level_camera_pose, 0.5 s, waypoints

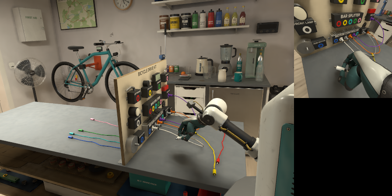R 131 463 855, -47 86 -17, -24 5 97, 1, tips 18 34 106, 19 57 108, 7 45 63, -10 43 56, -22 42 51. Base. Camera 560, -2 29 96, 100 5 0
R533616464453586483476505597001t500500500i500500500m500500500r500500500l500500500 B500500500

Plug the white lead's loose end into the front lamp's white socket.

R523603463449586498512510599000t501509495i501491494r500499500
